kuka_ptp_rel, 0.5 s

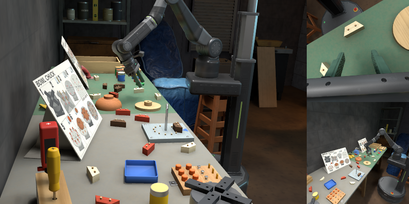R joints -32 56 73 13 81 40, 458 234 91, -52 -7 -85, 18 97 -19, 56. Torso joints 475. Base. Camera 461 2081 527, -4 -96 -28, -100 3 5

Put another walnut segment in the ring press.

PTP_REL {A1 9.49, A2 4.52, A3 -6.45, A4 -17.14, A5 4.20, A6 -20.67}
